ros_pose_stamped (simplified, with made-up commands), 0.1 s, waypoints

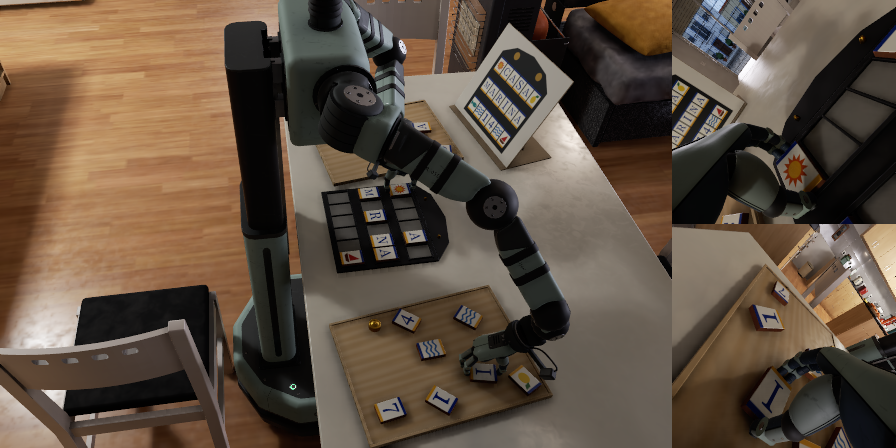R 327 -484 23, 0 1 -100, -98 22 0, 54, tips 13 5 105, 20 71 106, 5 71 105, -8 34 56. L 266 94 22, 1 -1 -100, -100 -2 -1, 51, tips 13 -7 105, 20 -71 106, 5 -71 105, -8 -36 47. Base. Camera -74 -1090 1170, 9 68 -73, 99 -13 0
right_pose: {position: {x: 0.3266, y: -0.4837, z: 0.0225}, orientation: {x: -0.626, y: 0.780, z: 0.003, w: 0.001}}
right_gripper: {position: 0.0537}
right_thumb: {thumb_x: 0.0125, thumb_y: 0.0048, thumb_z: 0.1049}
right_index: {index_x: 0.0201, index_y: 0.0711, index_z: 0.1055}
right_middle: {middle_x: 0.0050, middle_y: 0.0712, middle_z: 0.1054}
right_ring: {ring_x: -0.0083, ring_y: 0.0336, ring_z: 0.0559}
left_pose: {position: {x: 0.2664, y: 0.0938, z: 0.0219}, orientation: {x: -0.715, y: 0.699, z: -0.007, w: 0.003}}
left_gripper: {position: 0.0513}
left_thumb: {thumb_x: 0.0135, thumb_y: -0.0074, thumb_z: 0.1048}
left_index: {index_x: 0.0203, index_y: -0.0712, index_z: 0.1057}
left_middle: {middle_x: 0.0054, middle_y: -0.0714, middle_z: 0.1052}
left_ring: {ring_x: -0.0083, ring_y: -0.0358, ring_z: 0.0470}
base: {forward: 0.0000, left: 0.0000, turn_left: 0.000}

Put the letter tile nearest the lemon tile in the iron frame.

right_pose: {position: {x: 0.3267, y: -0.4837, z: 0.0228}, orientation: {x: -0.630, y: 0.777, z: 0.002, w: 0.000}}
right_gripper: {position: 0.0388}
right_thumb: {thumb_x: 0.0130, thumb_y: 0.0159, thumb_z: 0.1044}
right_index: {index_x: 0.0196, index_y: 0.0672, index_z: 0.1055}
right_middle: {middle_x: 0.0050, middle_y: 0.0679, middle_z: 0.1049}
right_ring: {ring_x: -0.0083, ring_y: 0.0336, ring_z: 0.0549}
left_pose: {position: {x: 0.2666, y: 0.0952, z: 0.0216}, orientation: {x: -0.718, y: 0.696, z: -0.006, w: -0.008}}
left_gripper: {position: 0.0376}
left_thumb: {thumb_x: 0.0134, thumb_y: -0.0093, thumb_z: 0.1047}
left_index: {index_x: 0.0203, index_y: -0.0706, index_z: 0.1057}
left_middle: {middle_x: 0.0054, middle_y: -0.0708, middle_z: 0.1051}
left_ring: {ring_x: -0.0082, ring_y: -0.0349, ring_z: 0.0478}
base: {forward: -0.0001, left: 0.0002, turn_left: 0.000}
